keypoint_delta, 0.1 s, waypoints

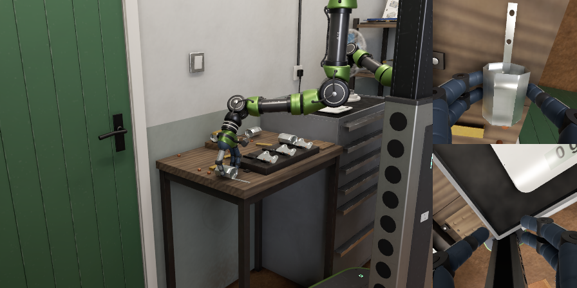R 559 370 1944, 0 100 0, 95 0 31, 39, tips 0 -29 145, 12 28 146, -12 28 146. L 32 526 1464, 0 100 0, -61 0 -79, 48, tips 0 33 145, 12 -32 147, -12 -32 147. Base. Camera 558, -1 28 96, 100 2 0

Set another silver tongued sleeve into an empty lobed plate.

R500500501505500500496500498t500500500i500499500m500499500 L500490500509500512491500488t500491498i500509499m500509499 B500500500
